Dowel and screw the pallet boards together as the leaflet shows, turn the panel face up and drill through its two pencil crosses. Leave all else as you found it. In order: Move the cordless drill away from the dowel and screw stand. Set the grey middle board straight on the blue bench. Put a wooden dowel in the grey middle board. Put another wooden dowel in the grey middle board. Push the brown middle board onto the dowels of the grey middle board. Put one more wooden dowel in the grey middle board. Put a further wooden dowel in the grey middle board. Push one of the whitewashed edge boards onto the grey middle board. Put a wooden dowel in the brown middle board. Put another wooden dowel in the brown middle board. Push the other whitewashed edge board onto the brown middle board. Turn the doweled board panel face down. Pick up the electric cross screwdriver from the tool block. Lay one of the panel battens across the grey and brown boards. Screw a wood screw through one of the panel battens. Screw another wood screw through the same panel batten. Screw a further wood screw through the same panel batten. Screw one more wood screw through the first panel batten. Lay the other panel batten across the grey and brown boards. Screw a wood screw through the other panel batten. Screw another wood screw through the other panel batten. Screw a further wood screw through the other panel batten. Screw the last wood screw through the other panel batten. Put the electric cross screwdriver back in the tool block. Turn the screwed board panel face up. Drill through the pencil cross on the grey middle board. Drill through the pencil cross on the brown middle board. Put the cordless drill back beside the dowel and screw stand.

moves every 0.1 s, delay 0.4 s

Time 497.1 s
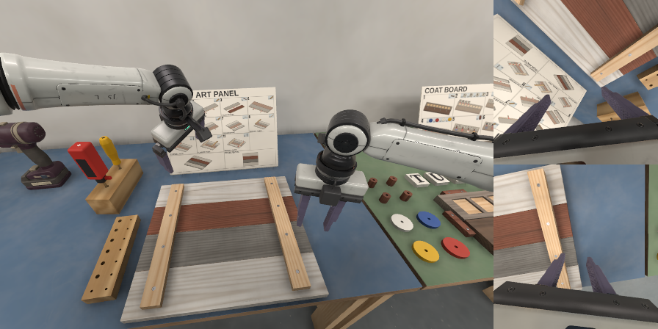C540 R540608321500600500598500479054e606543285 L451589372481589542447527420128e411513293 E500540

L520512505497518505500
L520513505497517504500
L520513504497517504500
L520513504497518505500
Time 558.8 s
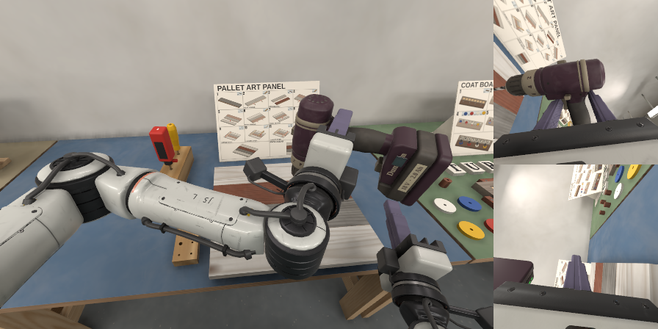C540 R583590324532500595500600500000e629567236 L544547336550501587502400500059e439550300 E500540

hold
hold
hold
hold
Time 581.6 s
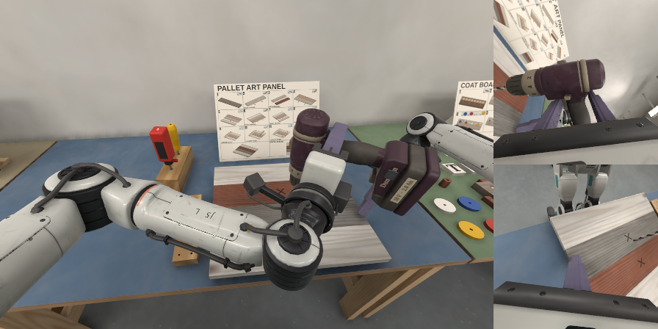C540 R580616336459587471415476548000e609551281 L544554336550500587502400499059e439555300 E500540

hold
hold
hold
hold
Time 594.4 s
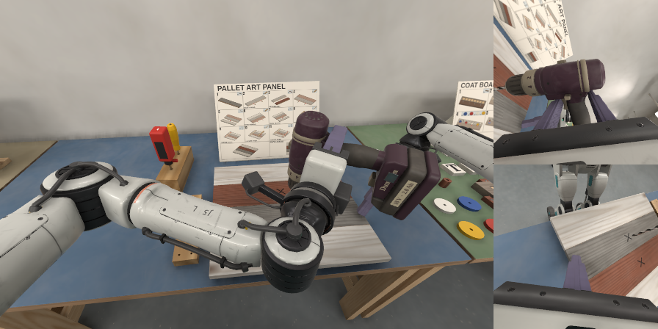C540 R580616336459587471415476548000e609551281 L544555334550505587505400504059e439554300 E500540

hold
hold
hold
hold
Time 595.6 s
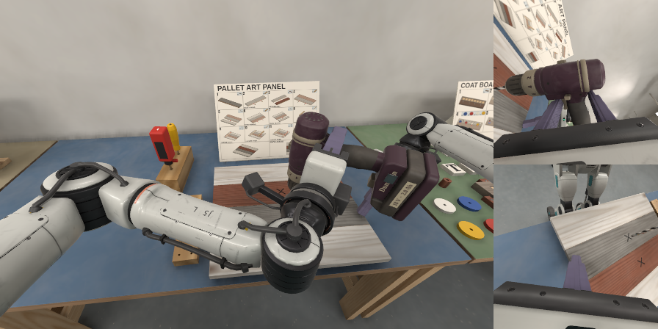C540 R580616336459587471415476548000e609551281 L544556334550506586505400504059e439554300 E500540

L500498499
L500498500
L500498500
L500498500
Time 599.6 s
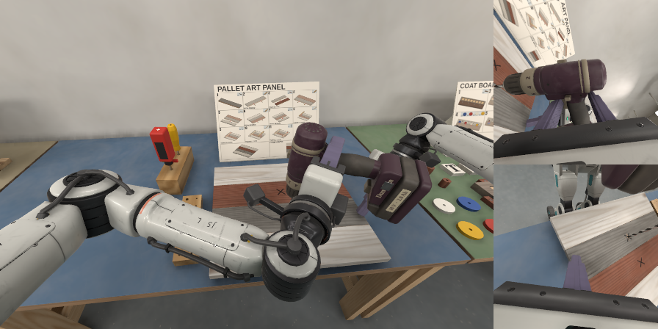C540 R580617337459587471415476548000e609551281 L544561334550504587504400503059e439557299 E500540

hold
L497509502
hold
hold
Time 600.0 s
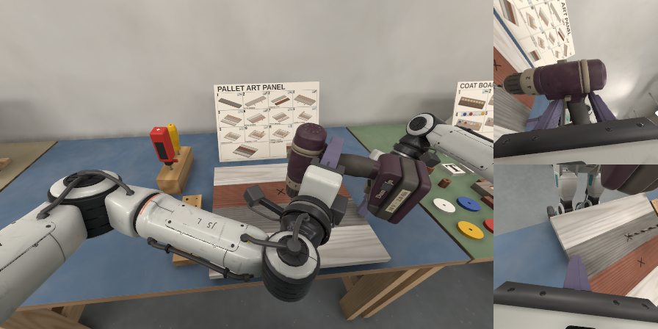C540 R580617337459587471415476548000e609551281 L544561334550504586504400503059e439558299 E500540

hold
hold
L497508502
L497508502
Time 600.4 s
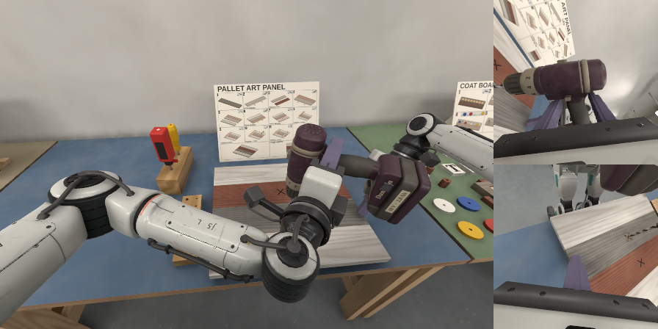C540 R580617337459587471415476548000e609551281 L544561334550504586504400503059e439558299 E500540

L498508502
L498508502
hold
hold
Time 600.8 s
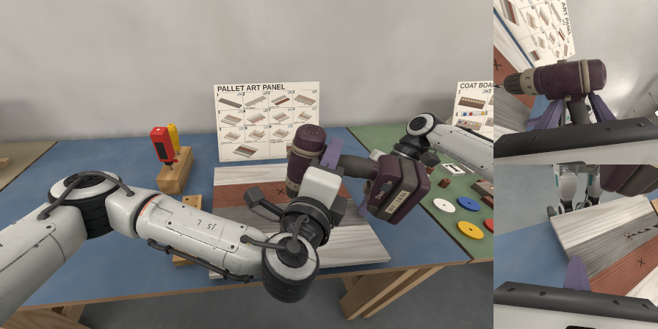C540 R580617337459587471415476548000e609551281 L544562334550504586504400503059e439558299 E500540

hold
L497507502
hold
hold
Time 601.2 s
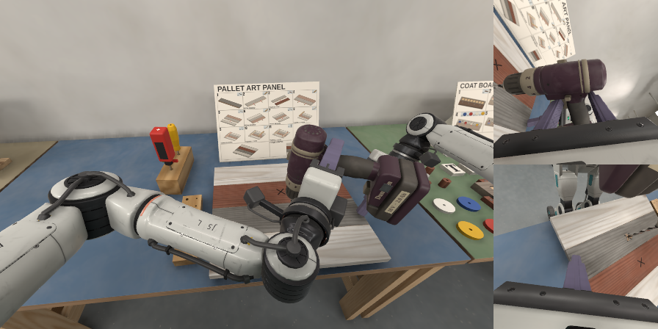C540 R580617337459587471415476548000e609551281 L544562334550504586504400503059e439558299 E500540

L498507502
hold
L498507502
L497507502
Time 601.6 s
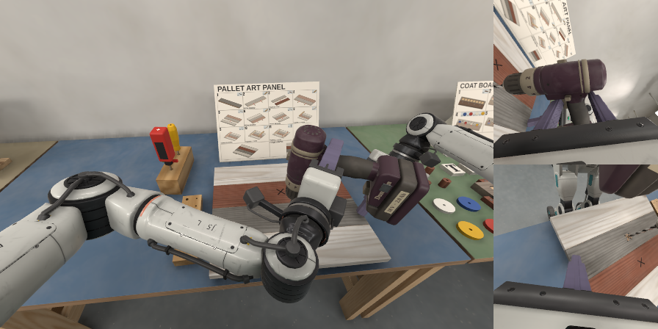C540 R580617337459587471415476548000e609551281 L544562334550504586504400503059e439558299 E500540

hold
hold
L498507502
hold
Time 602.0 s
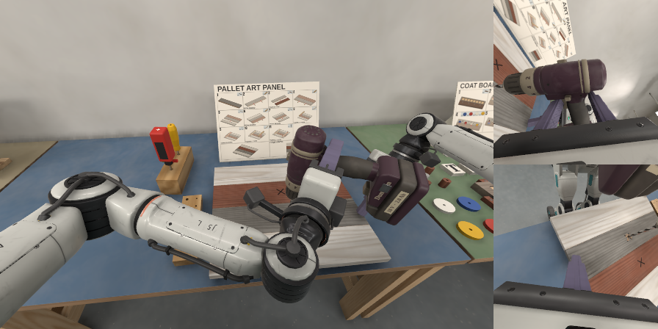C540 R580617337459587471415476548000e609551281 L544562334550505586504400503059e439558299 E500540

L498507501
hold
L497507502
L497507502
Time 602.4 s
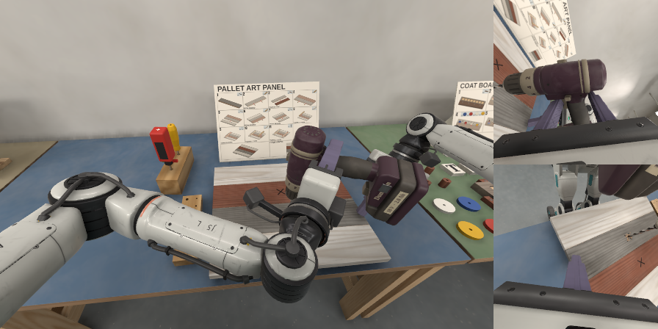C540 R580617337459587471415476548000e609551281 L544563334550505586504400503059e439558299 E500540

hold
hold
hold
hold
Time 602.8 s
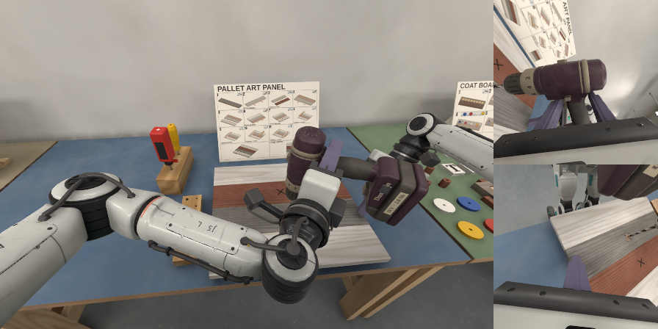C540 R580617337459587471415476548000e609551281 L544563334550504586504400503059e439559299 E500540

hold
L498506502
hold
L498506501
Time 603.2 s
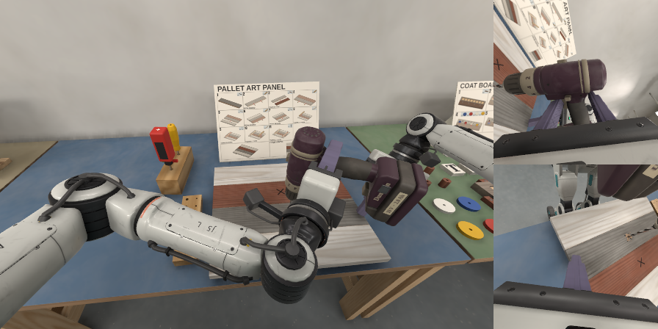C540 R580617337459587471415476548000e609551281 L544563334550504586504400503059e439559299 E500540

hold
hold
L498506502
hold
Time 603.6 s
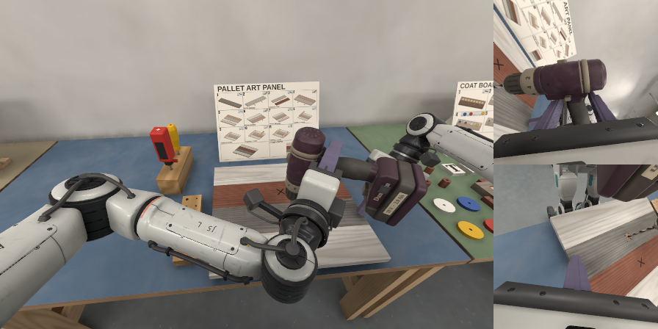C540 R580617337459587471415476548000e609551281 L544563334550505586504400503059e439559299 E500540

hold
hold
hold
hold
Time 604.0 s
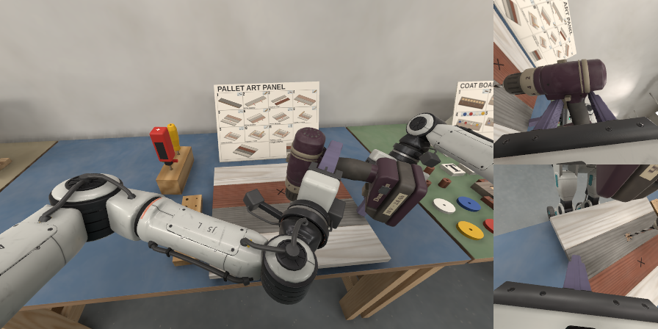C540 R580617336459587471415476548000e609551281 L544564334550505586504400503059e439559299 E500540

hold
hold
L497505501
hold
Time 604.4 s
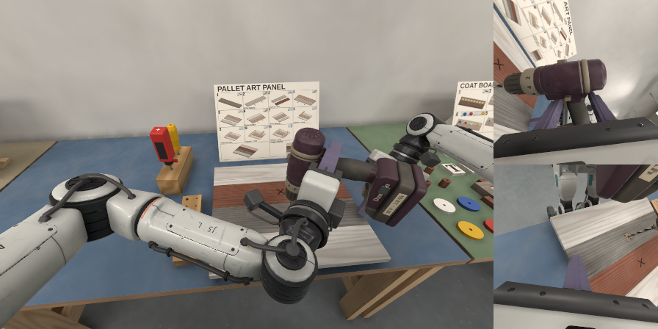C540 R580617336459587471415476548000e609551281 L544564334550505586504400503059e439559299 E500540

hold
hold
hold
hold
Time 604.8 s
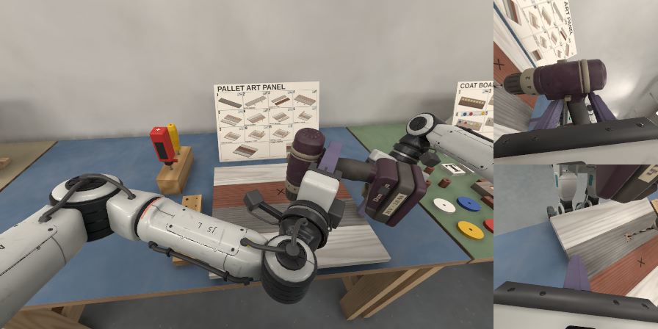C540 R580617336459587471415476548000e609551281 L544564334550505586504400503059e439559299 E500540

hold
hold
hold
hold
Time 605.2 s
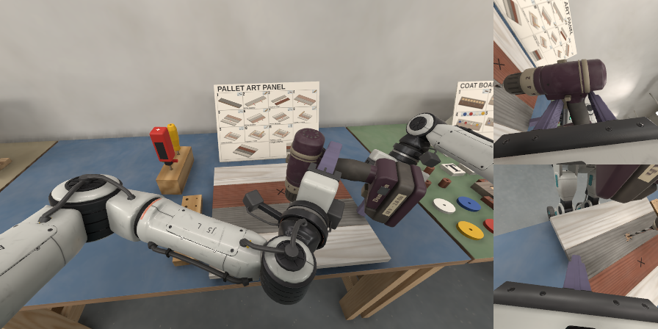C540 R580617336459587471415476548000e609551281 L544564334550505586504400503059e439559299 E500540

hold
hold
hold
hold
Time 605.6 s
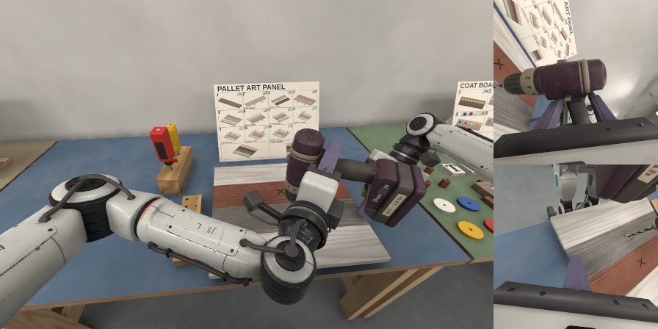C540 R580617336459587471415476548000e609551281 L544564334550505586504400503059e439559299 E500540

hold
hold
hold
hold
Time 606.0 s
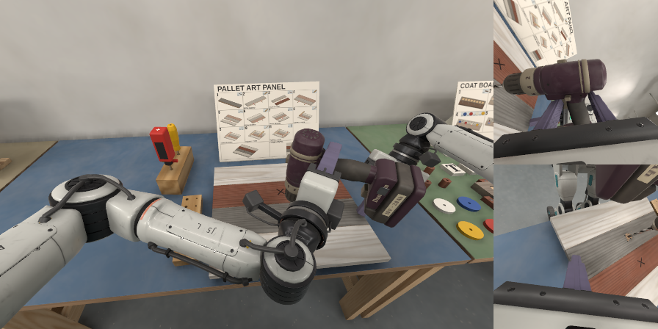C540 R580617336459587471415476548000e609551281 L544564334550505586504400503059e438559299 E500540

hold
hold
hold
hold
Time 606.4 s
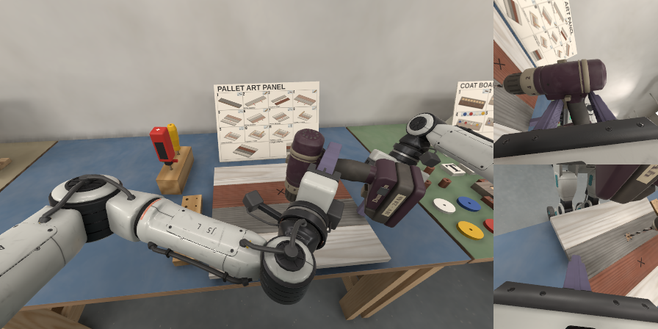C540 R580617336459587471415476548000e609551281 L544564334550505586504400503059e438559299 E500540

hold
hold
L500496500
hold
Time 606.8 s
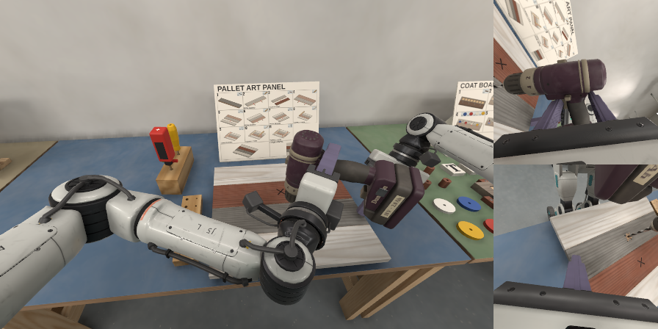C540 R580617336459587471415476548000e609551281 L544566334550506586504400504059e438560298 E500540

hold
hold
hold
hold
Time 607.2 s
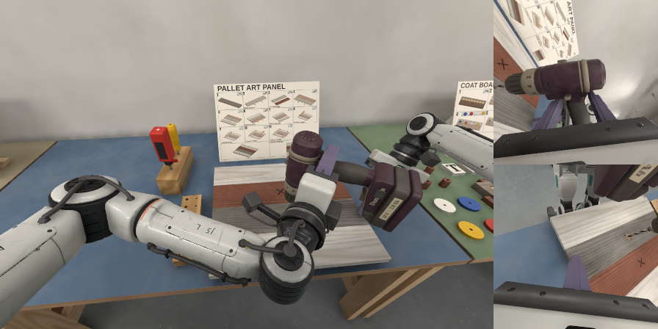C540 R580617336459587471415476548000e609551281 L544566334550506586504400505059e438560298 E500540

hold
hold
hold
hold
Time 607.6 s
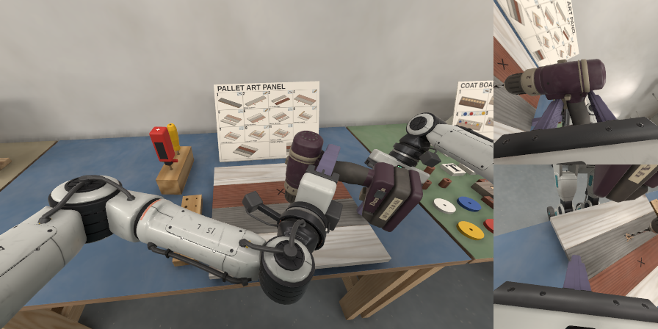C540 R580617336459587471415476548000e609551281 L544566334550506586504400505059e438560298 E500540

hold
hold
hold
hold
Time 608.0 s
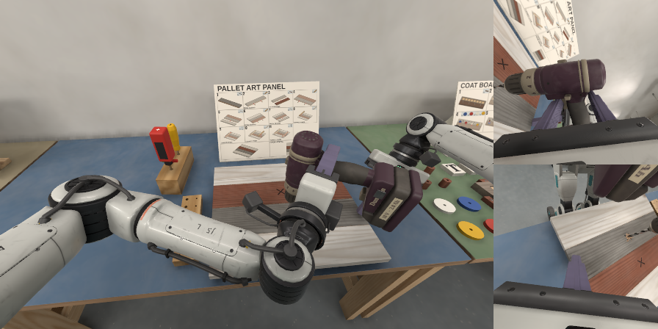C540 R580617336459587471415476548000e609551281 L544566334550506586504400505059e438560298 E500540

hold
hold
hold
hold
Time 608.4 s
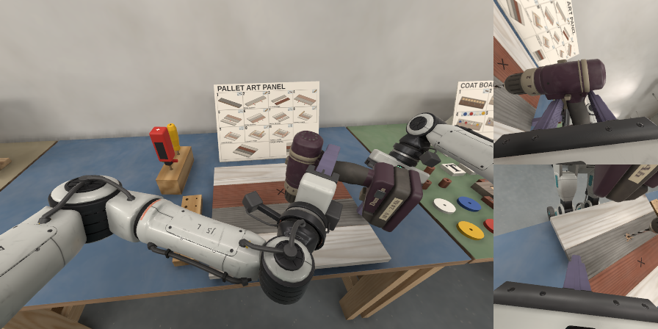C540 R580617336459587471415476548000e609551281 L544566334550506586504400505059e438560298 E500540

hold
hold
hold
hold
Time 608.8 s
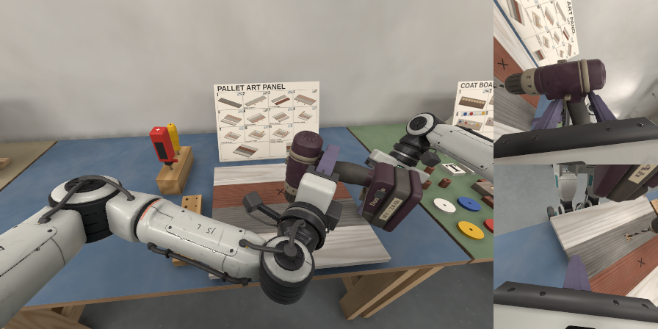C540 R580617336459587471415476548000e609551281 L544566334550506586504400505059e438560298 E500540

hold
hold
hold
hold
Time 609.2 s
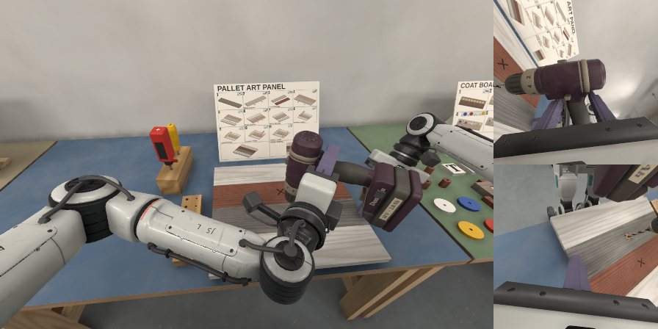C540 R580617336459587471415476548000e609551281 L544566334550506586504400505059e438560298 E500540

hold
hold
hold
hold
